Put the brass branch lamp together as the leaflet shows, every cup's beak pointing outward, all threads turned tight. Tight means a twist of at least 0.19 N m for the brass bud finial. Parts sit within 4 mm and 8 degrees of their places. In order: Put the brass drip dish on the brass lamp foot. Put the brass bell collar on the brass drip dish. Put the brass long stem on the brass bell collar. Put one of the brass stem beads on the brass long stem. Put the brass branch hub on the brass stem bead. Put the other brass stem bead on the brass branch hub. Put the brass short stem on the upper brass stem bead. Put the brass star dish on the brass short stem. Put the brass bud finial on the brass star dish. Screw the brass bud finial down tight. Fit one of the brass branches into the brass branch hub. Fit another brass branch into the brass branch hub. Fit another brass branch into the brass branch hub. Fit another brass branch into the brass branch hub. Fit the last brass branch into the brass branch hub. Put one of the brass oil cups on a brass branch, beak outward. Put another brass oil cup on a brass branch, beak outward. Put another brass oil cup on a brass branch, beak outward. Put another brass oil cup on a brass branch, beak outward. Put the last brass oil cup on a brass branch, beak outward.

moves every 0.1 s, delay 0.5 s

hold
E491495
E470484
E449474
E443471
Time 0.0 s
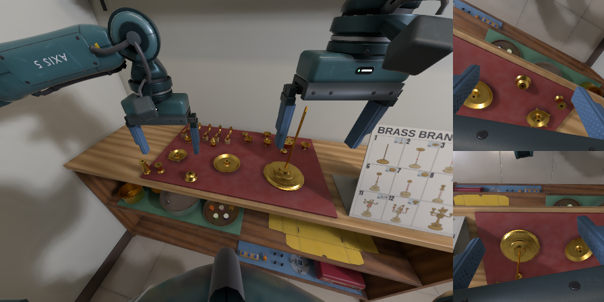C539 R535537302500600501400500500110e604495275 L466556321501600500400501500110e397518294 E500539

E458478
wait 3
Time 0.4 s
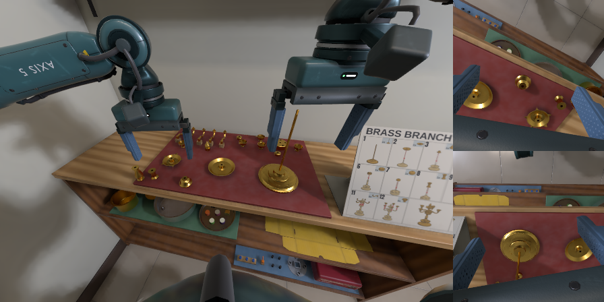C537 R530538304500600501400500493110e601496282 L460557318501600500400501493110e393519287 E496537

hold
hold
hold
L502506507497493499460
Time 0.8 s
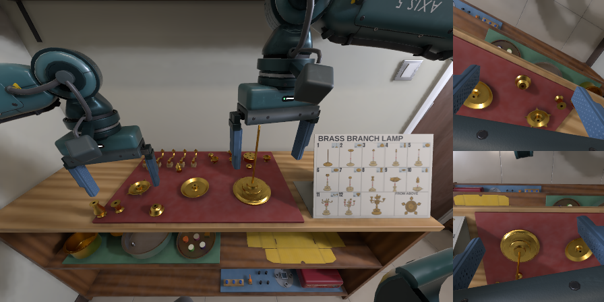C531 R517540308500600501403500476110e590498298 L445559309501600500403501476110e384521266 E486532

L504512514494486498460
L507520523491478496460
L509525530489472494460
L511528534488470493462
L512529536490469491500
L512529537491469490500
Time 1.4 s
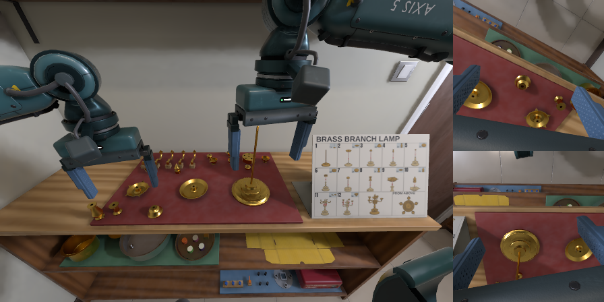C531 R516540308500600501403500475110e590498298 L445560311502600497405501469101e386522269 E486531

L512529538492469489500
L513529539494469487500
L513529540496469486500e509523509
L512529541498469486500e507522506
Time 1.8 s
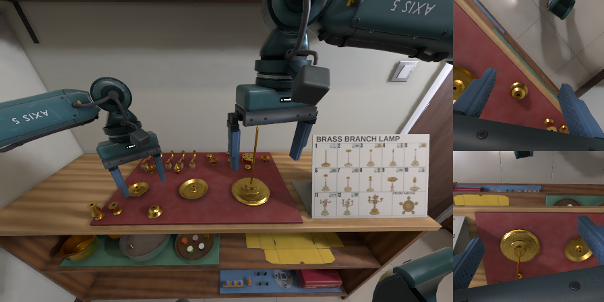C531 R516540308500600501403500475110e590498298 L450571324516597483426500433065e393530277 E486531

L512529541499469486500
L511529541500469486500
L509527541502471486500
L506522534503476489500
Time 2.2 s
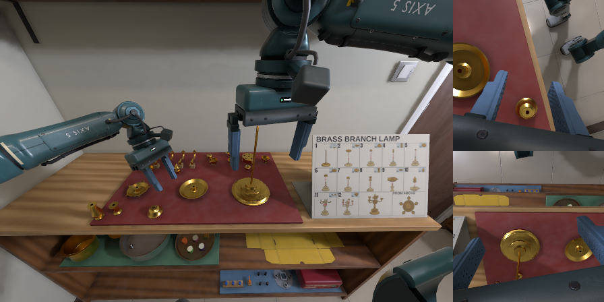C531 R516540308500600501403500475110e590498298 L455583339538591483460500408050e397538282 E486531

L504515524503482492500
L502507513502490495500
hold
L500500501501500500500
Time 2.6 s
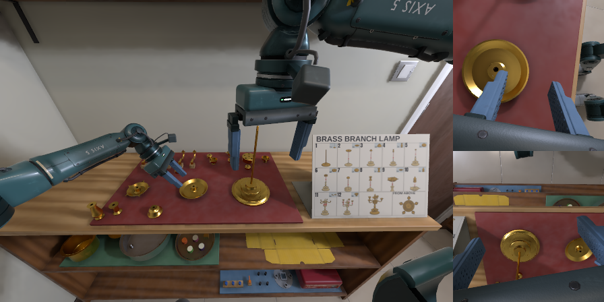C531 R516539308500600501403500475110e590498298 L460597359561579506511499401050e401551284 E486531

hold
L501502499
L504509499
L507517499
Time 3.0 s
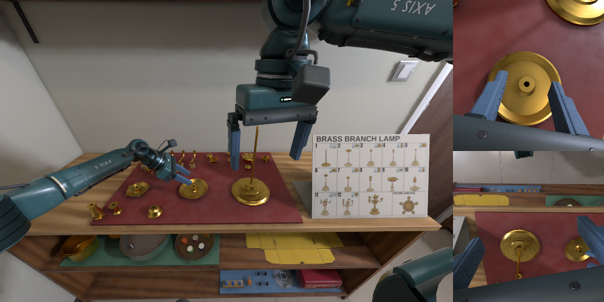C531 R516539308500600501403500475110e590498298 L462603368566572522532499405050e402556284 E486531

L509521500
L508520501
L505517501
L503513501
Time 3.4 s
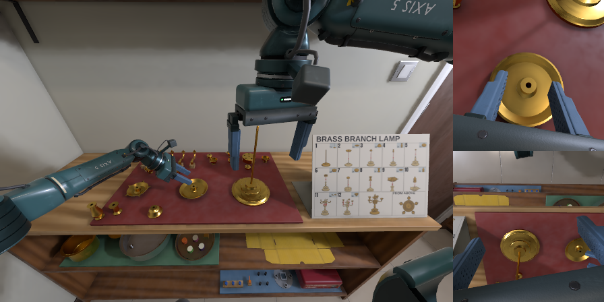C531 R516540308500600501403500475110e590498298 L462604368566572522532500405050e402557284 E486531

L502508500
hold
hold
L500499500500500500460
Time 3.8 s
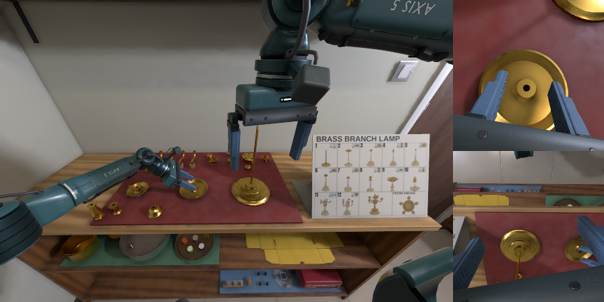C531 R516540308500600501403500475110e590498298 L465612367566572522532500405050e405560285 E486531

L500499501500500500460
L500500501500500500460
L500500500500500500466
hold
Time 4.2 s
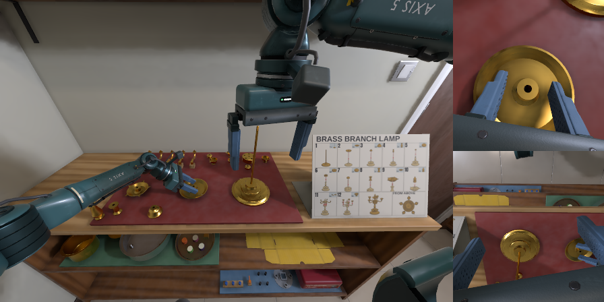C531 R516540308500600501403500475110e590498298 L466615368566572522532500405050e406562285 E486531

hold
hold
hold
L500492500
